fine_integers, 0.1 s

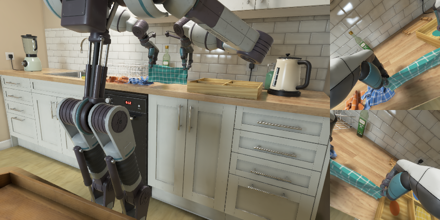R 619 -79 1057, 0 0 -100, 100 -1 0, 0, tips 22 42 154, 32 61 154, 6 61 155. L 620 165 1055, 1 1 -100, -100 0 -1, 0, tips 18 -45 154, 29 -60 154, 6 -61 155. Base. Camera -654 -606 1128, 86 45 -25, 47 -88 3
61861,-7929,105681,22291,22094,-34,0,2175,4214,15409,3157,6062,15438,589,6144,15465,62002,16518,105516,-22107,22164,46,0,1806,-4502,15385,2862,-6017,15400,631,-6140,15474,0,0,0

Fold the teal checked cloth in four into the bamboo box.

61925,-8053,105560,22283,22091,-64,1,2513,7430,14136,2808,4157,14560,680,5117,14903,62071,16630,105332,-22109,22172,85,0,2461,-7622,14151,2871,-4235,14598,691,-5118,14908,-2,7,0
